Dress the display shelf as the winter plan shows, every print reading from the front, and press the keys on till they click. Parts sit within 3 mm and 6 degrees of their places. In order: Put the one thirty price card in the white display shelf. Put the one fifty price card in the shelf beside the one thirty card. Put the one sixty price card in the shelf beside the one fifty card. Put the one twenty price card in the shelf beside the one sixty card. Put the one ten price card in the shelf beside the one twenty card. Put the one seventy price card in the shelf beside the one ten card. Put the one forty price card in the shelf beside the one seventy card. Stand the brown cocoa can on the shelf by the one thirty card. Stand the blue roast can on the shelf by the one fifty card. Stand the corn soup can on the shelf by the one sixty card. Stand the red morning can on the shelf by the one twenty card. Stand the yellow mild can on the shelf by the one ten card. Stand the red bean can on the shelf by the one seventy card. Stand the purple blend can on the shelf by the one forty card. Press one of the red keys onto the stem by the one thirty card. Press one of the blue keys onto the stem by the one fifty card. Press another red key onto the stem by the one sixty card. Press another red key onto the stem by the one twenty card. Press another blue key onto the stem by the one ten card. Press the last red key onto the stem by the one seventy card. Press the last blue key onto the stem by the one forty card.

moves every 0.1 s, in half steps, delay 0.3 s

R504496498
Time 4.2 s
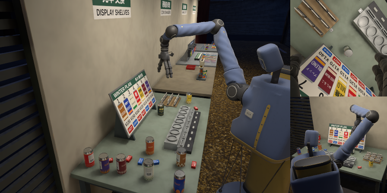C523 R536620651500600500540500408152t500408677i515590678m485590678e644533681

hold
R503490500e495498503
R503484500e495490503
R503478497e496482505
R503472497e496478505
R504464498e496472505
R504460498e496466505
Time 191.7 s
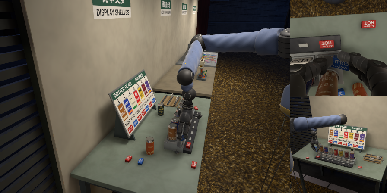C523 R562676512497600497461496408022t500477675i515507672m485536679e599553610

R531538568500476500500
R507546548498482499500
R495546525498488499500
R495536509500494500500
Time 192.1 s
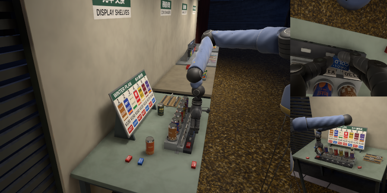C523 R575682529497600495485494401022t500477675i515508672m485536679e618548621

R500522503i500499500m500465489
R503508500
hold
hold
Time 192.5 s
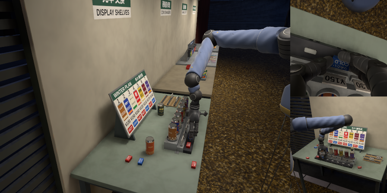C523 R574691533498600494491494401022t500477675i515508672m485536679e618549621

hold
Rt500519493i500501500m500466489
R501500498500498500500
R502502501t500518493
R503504503t500518493i500501500m500467489
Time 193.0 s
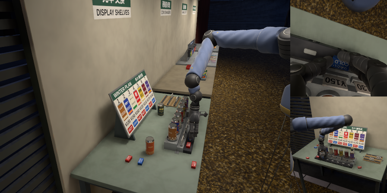C523 R574691533498600494491494401022t500477675i515507672m485536679e618549621

R503506500i500501501
R503508497
R501508498
R501504498
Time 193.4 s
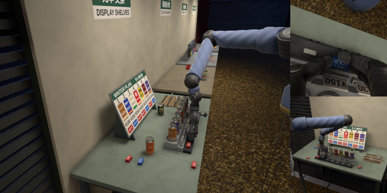C523 R574693534498600494492494401023t500476675i515508672m485535679e617549621

R503504500
R503506500
R501508498
R500508500t500518494m500468490
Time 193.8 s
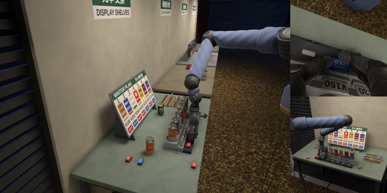C523 R574694533498600494492494401023t500476675i515509673m485535679e617550621

R501498498
hold
Ri500500499m500467489
hold
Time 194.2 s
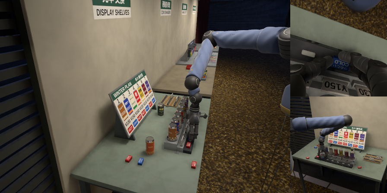C523 R574694533498600494492494401023t500476676i515509673m485535679e617550621

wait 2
R500498500t500515495m500473492
R500496500t500506498m500489498
Rt500499500m500501500
Rt500498500i500502500m500502500
R501496498t500497500i500504501m500503500
Rt500496500i500505501m500503500
Rt500488500i500519503m500507499
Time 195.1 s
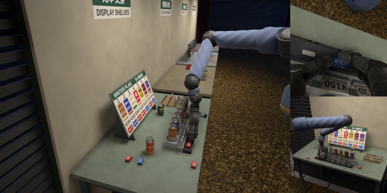C523 R574694534498600494492494401025t500475676i515509672m485537680e617550621

Rt500490501i500521505m500503499
Ri500518504m500499499
Ri500511502m500494499
Rt500499500i500506501m500494499
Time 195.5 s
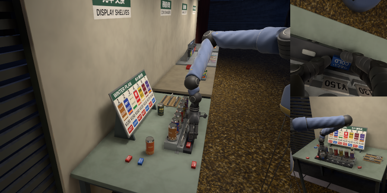C523 R574694534498600494492494401042t500467676i515520674m485542679e617550621

R503494500
R503482500m500498500
R502470491t500497500i500503500m500501500
R498466456
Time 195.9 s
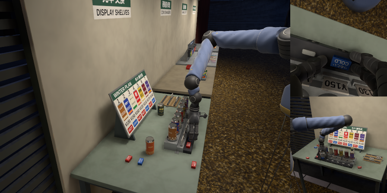C523 R574694534498600494492494401051t500463677i515535677m485538678e617550621

R493470418503500500500i500503500
R488478387504500498500
R484488374504502498500
R487494371504502498500e385546410
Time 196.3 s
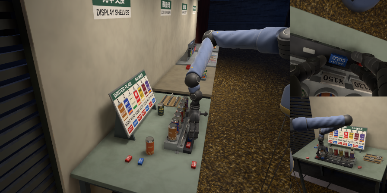C523 R574688527498600494491494401055t500460677i515537678m485538678e611552618

R490498373506500500500
R490504376506500500500
R490514379504502498500
R491520406
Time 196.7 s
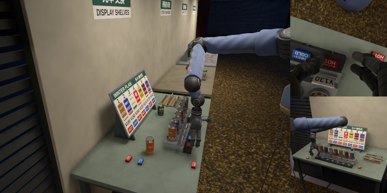C523 R570686500499600497490497401056t500460677i515538678m485538678e586563598

R497526439
R501524472
R503518490
R504510498
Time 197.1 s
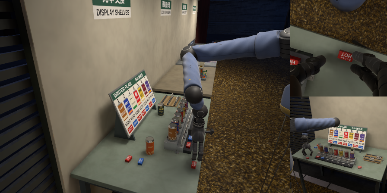C523 R568690477500600500489500401056t500460677i515539678m485538678e570573578

hold
R501496498
hold
hold
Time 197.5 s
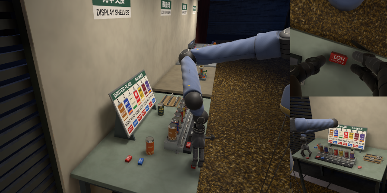C523 R568694475500600500490500401056t500460677i515539678m485538678e570575577

R503504500
R506510500t500501500i500499500m500499500e500498500
R507516501t500503500m500498500e500500497
R504518498t500501500m500499500e504510501
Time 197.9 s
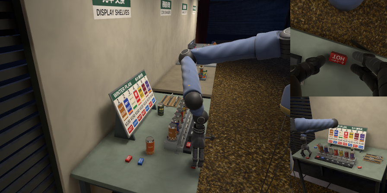C523 R568694475500600500490500401056t500460677i515539678m485538678e570575577

R504516498t500503499i500498500m500498500
R503512500t500511498i500492499m500492499
R502506501t500505500i500496500m500495500
R503502500t500511501i500489501m500489501
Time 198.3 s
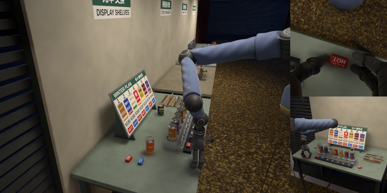C523 R568699475500600500490500401053t500462677i515538678m485537678e570576576

Rt500498501i500490501m500501501
Rt500507498i500495499m500494499
Rt500517493i500492496m500486495
Rt500526490i500487494m500479493
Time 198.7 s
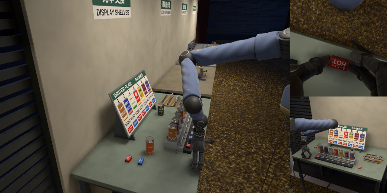C523 R568700475500600500490500401039t500469677i515530678m485532679e570576576

Rt500523491
R503486500t500523492i500490497m500473492
R503468503m500471491
R507452532m500469491
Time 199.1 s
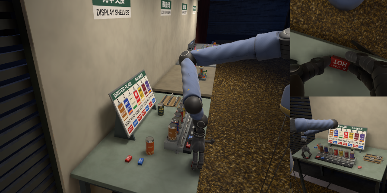C523 R568700475500600500490500401029t500474675i515518674m485534678e570577576

R515444568t500520493i500498500m500467490
R519452598e568436600
R522468613497498500500e590436608
R522480613e602448608
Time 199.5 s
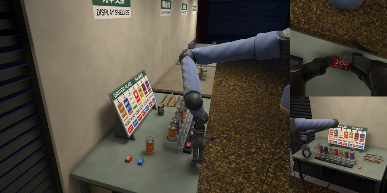C523 R569693480500600500490500401024t500476674i515511672m485536679e575571585

R523488614497498500500e612452600
R521492618e615448593
R523496624497498500500
R524500626
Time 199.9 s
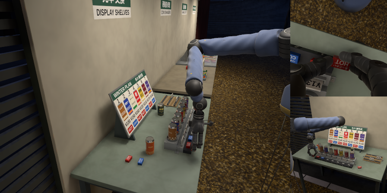C523 R573687505499600498491498400024t500477675i515510672m485536679e596558607

R524502626497500503500
R521506618497500503500i500499500m500466489
R520512591
R512514557
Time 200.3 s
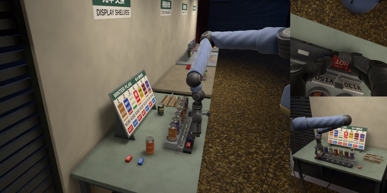C523 R578687533499600496492495400024t500477675i515510672m485536679e623546624

R504514527500500500500
R502510507
R503504500
hold
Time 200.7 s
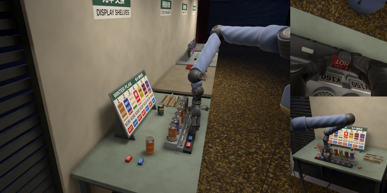C523 R581690551498600494492494400023t500477675i515509672m485536679e634540628

hold
hold
hold
R500502500
